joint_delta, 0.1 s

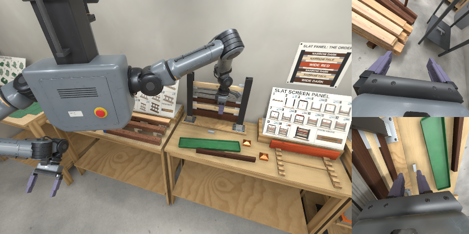R joints 0 115 -40 101 -46 17 31, 284 -639 191, 0 0 -100, -93 38 0, 34. L joints -57 55 -57 142 56 -112 18, -190 273 131, -78 22 -59, 11 97 22, 94. Torso joints 408. Base. Camera -662 -333 840, 81 -1 -58, -4 -100 -4

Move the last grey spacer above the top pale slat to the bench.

R528554495488479566481500 L500500500500500500501500 B500500500
